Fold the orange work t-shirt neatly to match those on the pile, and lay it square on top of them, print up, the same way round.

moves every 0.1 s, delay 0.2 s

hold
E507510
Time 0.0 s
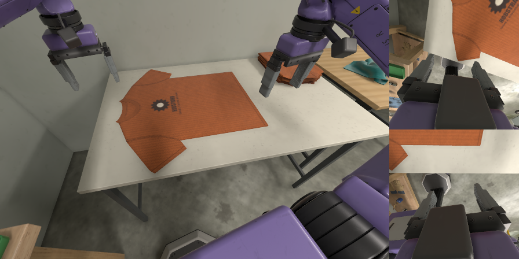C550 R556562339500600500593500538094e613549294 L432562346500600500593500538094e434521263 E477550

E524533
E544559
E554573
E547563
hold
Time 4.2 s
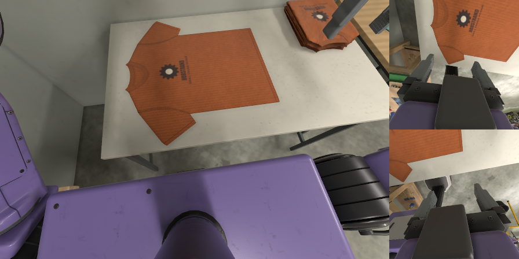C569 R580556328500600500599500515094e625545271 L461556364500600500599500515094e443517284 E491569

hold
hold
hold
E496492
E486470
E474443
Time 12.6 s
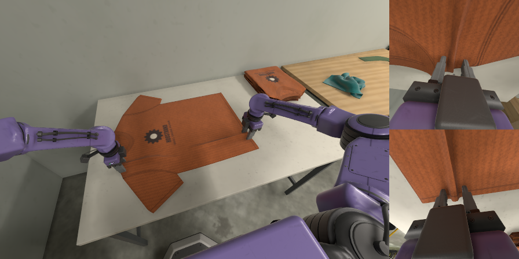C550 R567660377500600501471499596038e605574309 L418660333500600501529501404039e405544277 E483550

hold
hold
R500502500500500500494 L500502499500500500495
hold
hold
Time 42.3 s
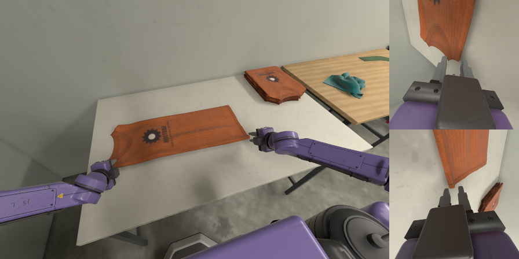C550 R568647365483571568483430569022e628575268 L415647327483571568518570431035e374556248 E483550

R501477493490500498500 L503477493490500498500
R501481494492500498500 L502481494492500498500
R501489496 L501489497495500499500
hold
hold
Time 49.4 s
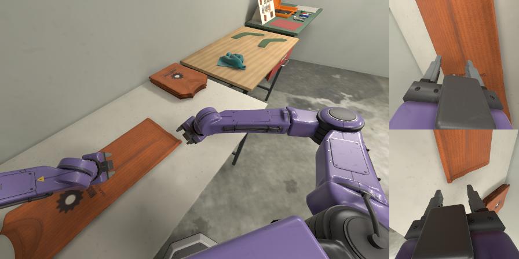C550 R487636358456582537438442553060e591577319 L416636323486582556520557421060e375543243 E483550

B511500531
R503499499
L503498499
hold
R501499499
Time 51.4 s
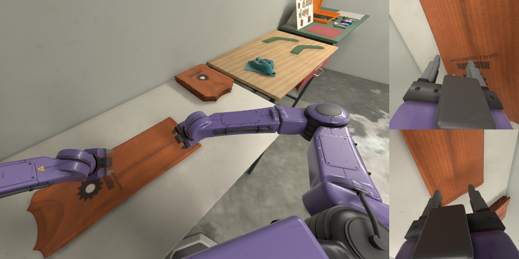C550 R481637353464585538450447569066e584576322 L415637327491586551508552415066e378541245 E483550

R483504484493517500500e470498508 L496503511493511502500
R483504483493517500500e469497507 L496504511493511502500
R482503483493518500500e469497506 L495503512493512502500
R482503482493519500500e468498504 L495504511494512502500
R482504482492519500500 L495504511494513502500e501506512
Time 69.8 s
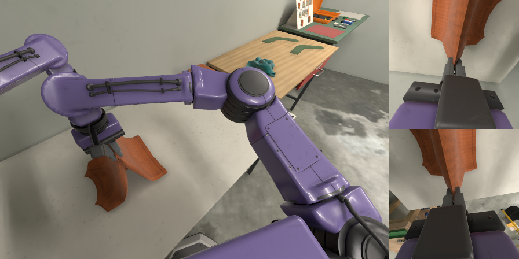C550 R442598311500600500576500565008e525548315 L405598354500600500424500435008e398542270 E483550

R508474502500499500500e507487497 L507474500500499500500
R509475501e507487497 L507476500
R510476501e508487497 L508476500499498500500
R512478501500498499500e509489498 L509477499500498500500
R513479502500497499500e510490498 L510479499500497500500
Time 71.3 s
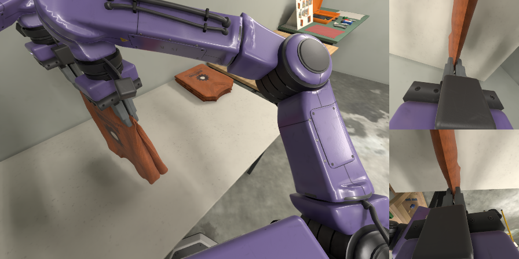C550 R460568316501600502562498579008e542534314 L415568351501600502439503421008e408529267 E483550

R523490512503488498500 L510490490503487498500
R523490513504486498500 L510490489503486498500
R523490514504485498500 L511490487504485498500
R523490515505485498500 L513490487505485498500
R523491516506484497500e520497499 L513491486506485498500e492488477
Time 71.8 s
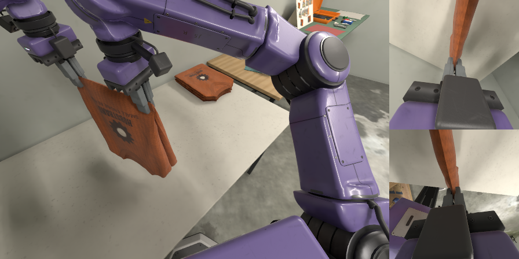C550 R472562322503600507543493590008e549534315 L420562346503600506457507410008e407523261 E483550

R522492516506484498500e520495498 L514491486506484498500
R520492516506485498500e520496497 L513492486506484498500
R519493515506485499500e520498498 L513492487506485499500
R517493514507486499500e518499498 L513494487506487499500
R515494513507487499500 L513494488506487499500
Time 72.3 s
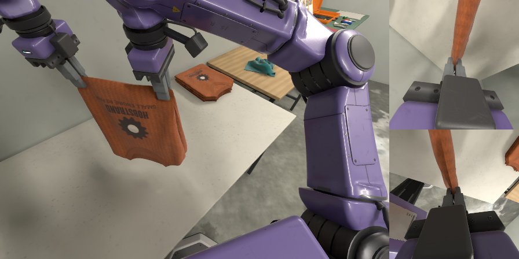C550 R482558329503599516519484597008e559533315 L426558340503599517481517403008e404517251 E483550

R513495512506488499500 L513495489506488499500
R512495511506489500500 L511494490506489500500
R511496512507490500500 L511495490506490500500
R510495511507490500500e514505500 L511495491507490501500e500495485
R509496510507490500500e514505500 L512496491507490501500e496498487
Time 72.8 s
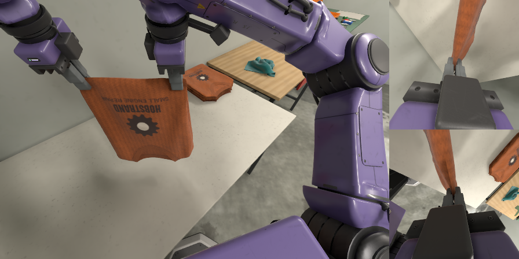C550 R489555336500596527498473596008e566535316 L432555335500596527502527404008e405512241 E483550

R508496509507490501500 L511496491507490501500e495500490
R507497509507491501500 L510497491507491501500e497499490
R507497509507492501500 L509497493506492501500e498499491
R506498507506494501500 L508497494505493501500e499499493
R504498505505495501500 L507497495505494501500e500499495
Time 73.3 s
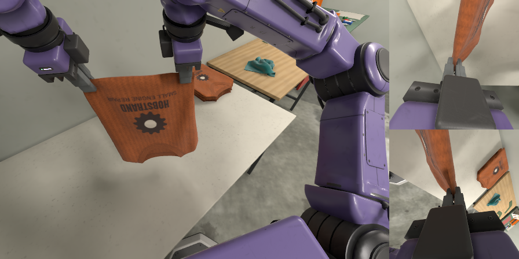C550 R493554340494593536485463592008e572539317 L437554331494593536515537408008e404511235 E483550

R503498504504495501500 L506498496504495501500e499500496
R502498504503496501500 L505499496503497501500e498500497
R502499503503497501500 L503499497503497500500e497501499
R501500502502498501500 L502499498
L501499499502499500500
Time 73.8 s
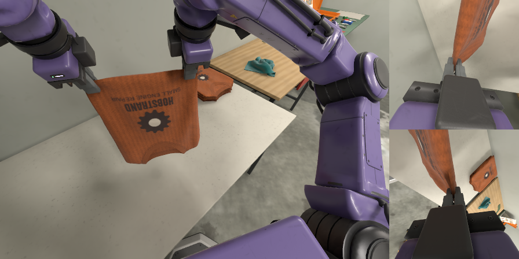C550 R495552343488589544476455586008e576543318 L441552328488589543524545414008e404511233 E483550

R500499500501499500500 L501499499
hold
hold
hold
L500500500
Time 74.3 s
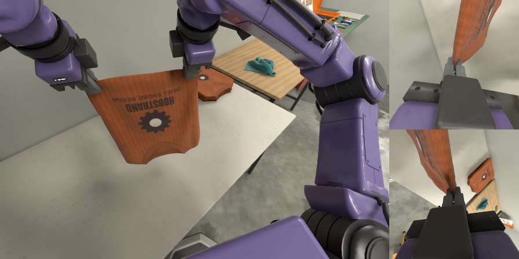C550 R495552344486588545475453584008e576545318 L441552328487588545525547415008e403511232 E483550

R500500500
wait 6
B500500496
B500500488
B500500478
R502500500 B500500468
B500500459
L502499500 B500500451
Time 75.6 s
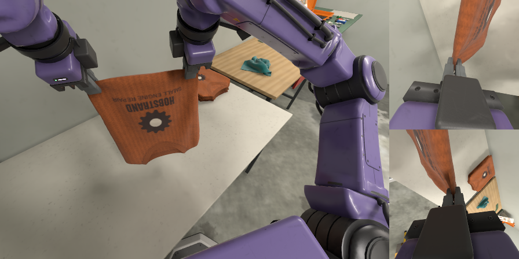C550 R495552344487588545474453584008e578545318 L441553328487588545525547415008e404511233 E483550

R502499500 L502499500 B500500444
B500500438
L501500500 B499500432
R501500500500501500500 B499500426
B500500422
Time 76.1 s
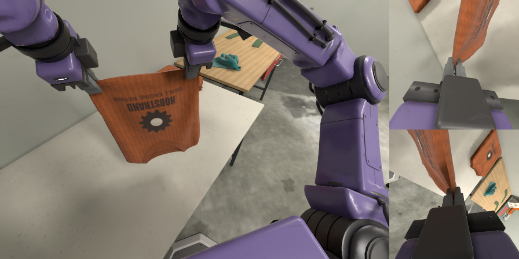C550 R496552344487588545474453584008e577545318 L442552328487588545525547415008e404511232 E483550

L501499500 B500500419
B499500418
B499500417
R501499498 B500500417
B500500418
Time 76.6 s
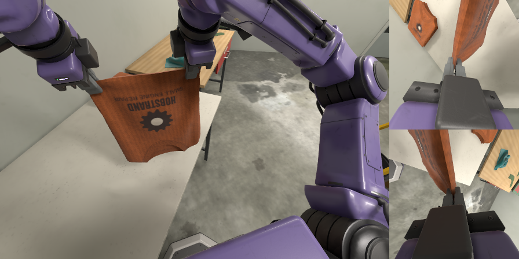C550 R496553344487588545475453585008e577545318 L442553328487588545525547415008e404511232 E483550

B499500421
B499500425
B500500429
R499499499 B500500435
B499500442
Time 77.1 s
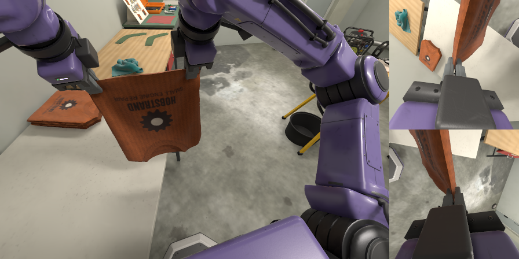C550 R496553344487588545475453585008e577545318 L442553328487588545525547415008e404511232 E483550

L499500499 B499500450
B500500457
B500500466
R499500500 B500500475
B499500485
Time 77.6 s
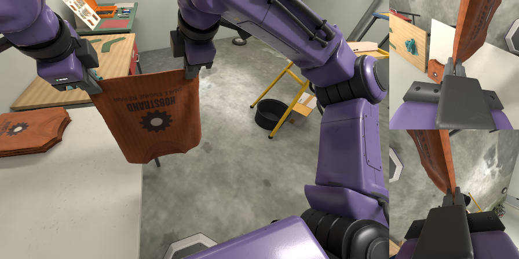C550 R496552344487588545475453585008e576545318 L442553328487588545525547415008e403511232 E483550

R498500499 L498499499 B500500493
B505500499
B513500501
B523500502
B532500502
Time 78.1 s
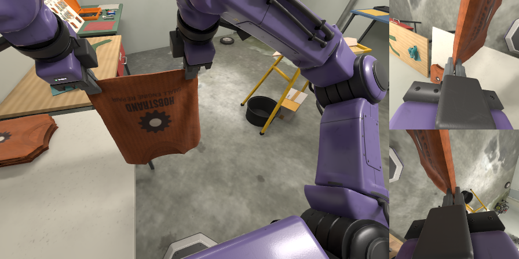C550 R496552344487588546475453584008e576545319 L441552328487588545525547416008e403511233 E483550

B541500503
B548500503
B555500503
B561500502
B565500502
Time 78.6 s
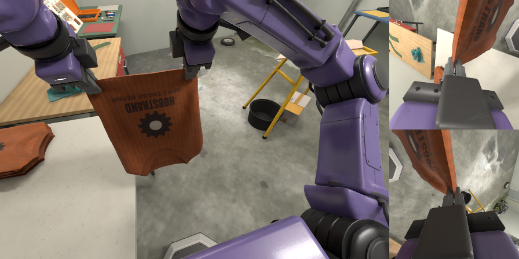C550 R496552344487588545475453585008e576544319 L441552328487588545525547416008e403511232 E483550

L500501502 B568500502
B570500501
B571500501
B570500501
B567500501
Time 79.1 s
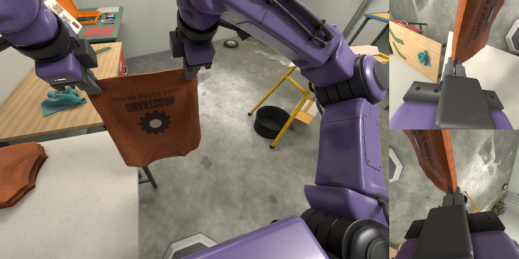C550 R496553344487588545475453585008e576544318 L441552328487588545525547415008e403511232 E483550

B564500501
B559500501
B553500501
B545500500
B538500500
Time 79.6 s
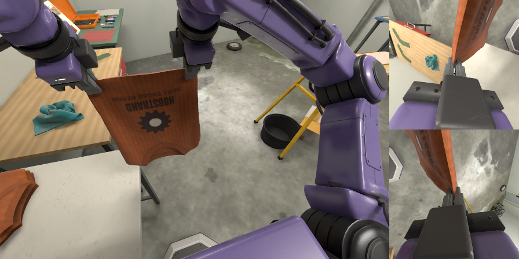C550 R496553344487588545475453585008e576544318 L441553328487588545525547415008e404511232 E483550

R501498497 B529500500
B520500501
B510500500
B503500502
B502500508
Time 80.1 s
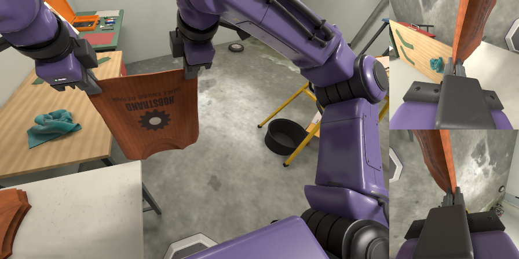C550 R496553344487588545475453585008e577544317 L441553328487588545525547415008e404511231 E483550

B505501518
B509501528
R497501503 L497502503e498502502 B512501538
R497501502499499500500 Le498502502 B515501547
R498500500 B517501556
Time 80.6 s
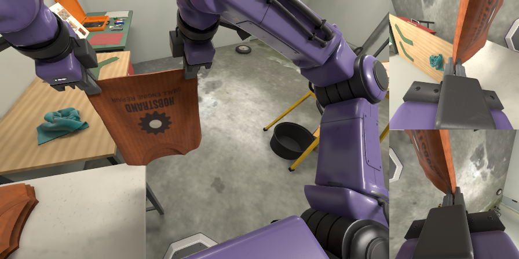C550 R495552344487588546475453584008e576544319 L441552328487588545525547416008e403511233 E483550

L498499498 B519501563
R499499499 B521502569
L499500499500499500500 B522502574
B523502577
L499500500 B524502579
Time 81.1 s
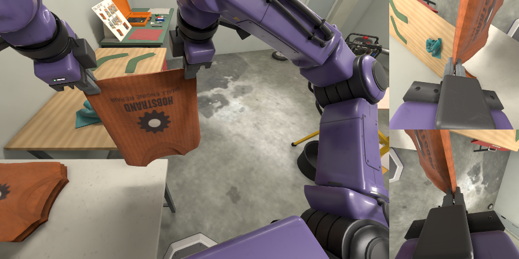C550 R495552344486588545474453585008e576545319 L441552328487588545525547415008e402511233 E483550

B525502582
B525502583
R499500499 B525502582
B524502579
B523502576
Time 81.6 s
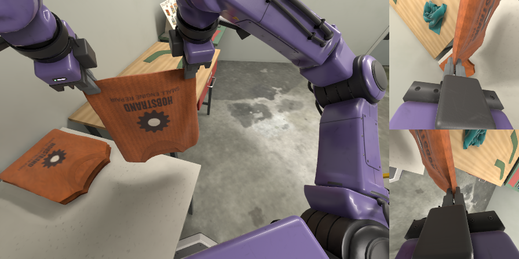C550 R495552344486588545475453585008e576544318 L441552328487588545526547416008e403511232 E483550

B522502571
R501499499501500500500 B520502566
B518502559
R501499499 B516501552
B514501543
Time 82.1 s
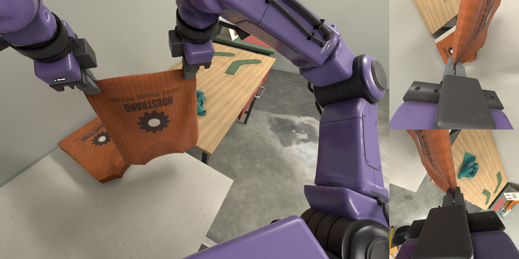C550 R495552344486588545475453585008e573544321 L441552328487588545526547416008e402511231 E483550

B511501535
L502499499 B508501526
B504501517
R503499499 L502499499
L502499499
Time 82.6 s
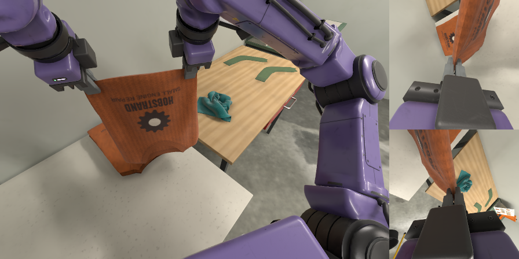C550 R495552344487588545475453584008e576544318 L441553328487588545526547416008e403511232 E483550

hold
hold
hold
hold
hold
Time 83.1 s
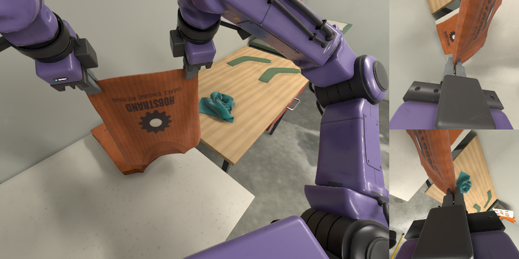C550 R496552344486588545475453584008e576545318 L441552328486588545526547416008e403511233 E483550

hold
hold
hold
hold
B500500500
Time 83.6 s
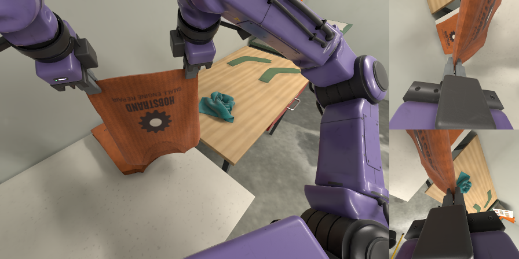C550 R496552344486588545475453584008e576545318 L441552328487588545526547416008e403511233 E483550

hold
hold
hold
hold
hold
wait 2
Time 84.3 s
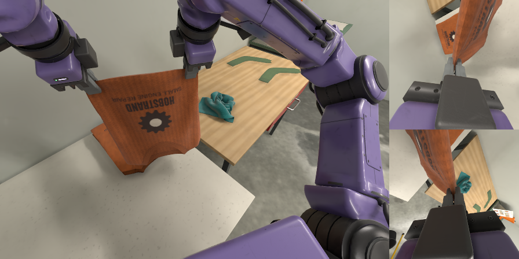C550 R496552344486588545475453584008e576545318 L441552328487588545526547416008e403511232 E483550

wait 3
B500500501
B503500510
B508500527
L498500500 B513501544
R496501502 B517501555
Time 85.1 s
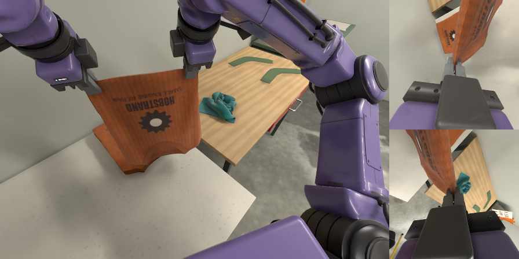C550 R496552344486588545475453584008e577545317 L441552328486588545526547416008e403511234 E483550

R495501501 B520501561
L498500500 B521501564
B520501563
B517501556
B513501545
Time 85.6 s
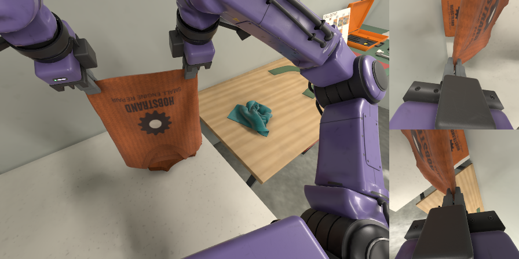C550 R495553344487588545475453584008e576544318 L441553327487588545526547416008e403511232 E483550

B508500530
R502499499 L502499499 B504500514
R504499499 L504499499
R504499499
hold
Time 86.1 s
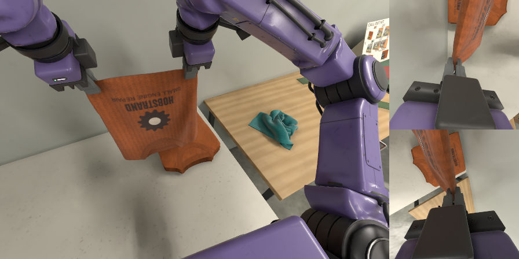C550 R495552344487588545474453584008e577544318 L441553328487588545526547416008e404511232 E483550

hold
hold
B500500500
hold
hold
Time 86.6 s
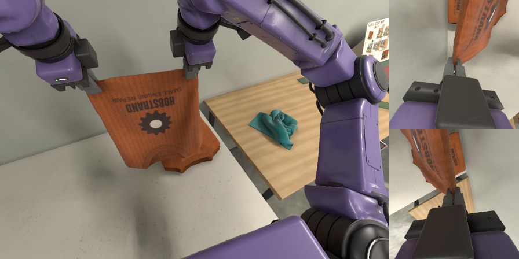C550 R496552344487588545475453584008e577545318 L441553328487588545526547416008e404511233 E483550

hold
hold
hold
hold
hold
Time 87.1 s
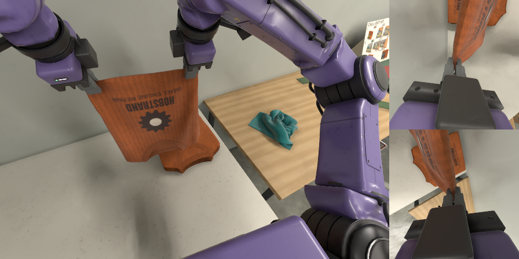C550 R496552344486588545475453584008e577545318 L441552328487588545526547416008e403511232 E483550

hold
hold
hold
hold
hold
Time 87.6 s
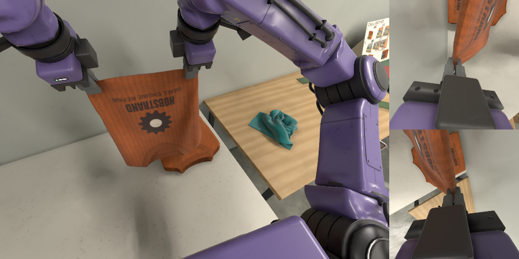C550 R496552344486588545475453584008e576545318 L441552328487588545526547416008e403511232 E483550

hold
hold
hold
hold
hold
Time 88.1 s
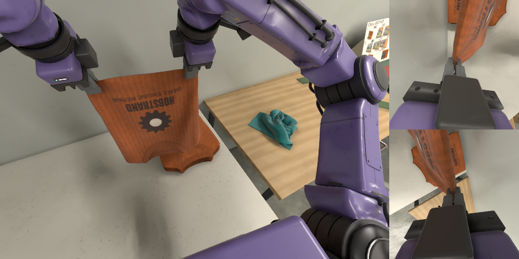C550 R496552344486588545475453584008e576545318 L441552328487588545526547416008e403511232 E483550

hold
hold
hold
hold
hold
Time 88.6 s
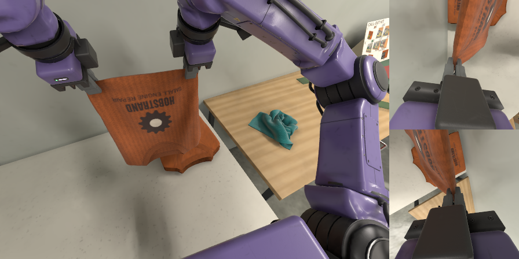C550 R496552344486588545475453584008e577545318 L441552328487588545526547416008e403511232 E483550

hold
hold
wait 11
R502500500 L502500499
R503500500 L503500499e497502503
R506501499500499500500 L507501497e497503505
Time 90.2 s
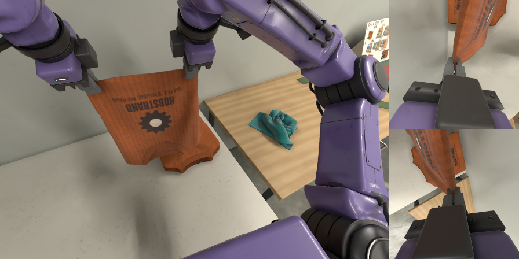C550 R496552344486588545475453584008e577545318 L441552328487588545526547416008e403511232 E483550

R509501498 L509501497500499500500e498503506
R513502498500498500500 L514502495500498500500e501502507
R516502498500498500500 L517502494500498500500e501501509
R519502498500497500500 L520503493500498500500e502501510
R520503498500497500500 L522503493500497500500e504501511
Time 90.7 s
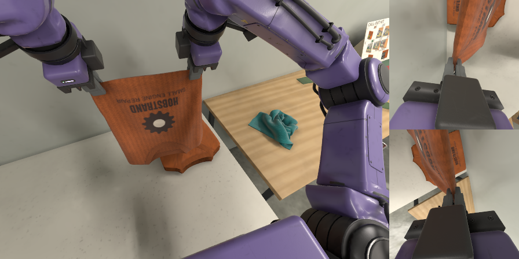C550 R499553343486588545474453584008e580546318 L445553327486588545527547416008e403512234 E483550

R522504498500497500500 L524504492500497500500e506501512
R523504498499497499500 L525504492500497500500e508500512
R524503497499497499500 L526504491500497500500e511497509
R525504497500497500500 L527504491500496499500e513496509
R525504497500497500500 L527503491500496499500e513497510
